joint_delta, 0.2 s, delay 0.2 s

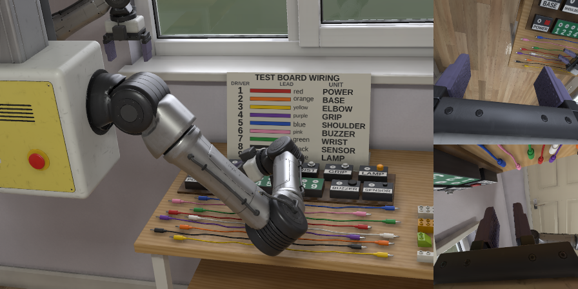R joints -3 44 -4 102 103 -72 103, 408 -299 103, 17 87 -47, -98 19 0, 23. L joints 83 11 -64 91 83 -115 78, 506 -7 399, 0 0 -100, 0 -100 0, 94. Torso joints 491. Base. Camera -1072 -758 974, 85 28 -45, 27 -96 -9

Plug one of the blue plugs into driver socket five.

R500498498500498501500495 B500500500
